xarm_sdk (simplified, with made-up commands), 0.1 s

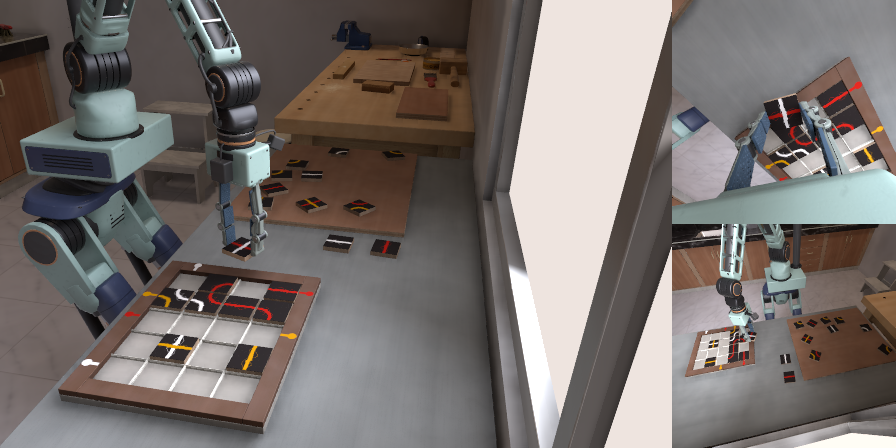R 429 -248 89, -1 1 -100, 93 -36 -1, 54. Base. Camera 761 -1087 573, -17 88 -45, 98 19 2
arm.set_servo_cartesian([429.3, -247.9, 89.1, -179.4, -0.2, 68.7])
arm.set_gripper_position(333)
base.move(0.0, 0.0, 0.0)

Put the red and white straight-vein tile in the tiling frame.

arm.set_servo_cartesian([420.7, -302.2, 86.1, -179.4, -0.2, 74.7])
arm.set_gripper_position(292)
base.move(-0.1, -0.1, 0.0)
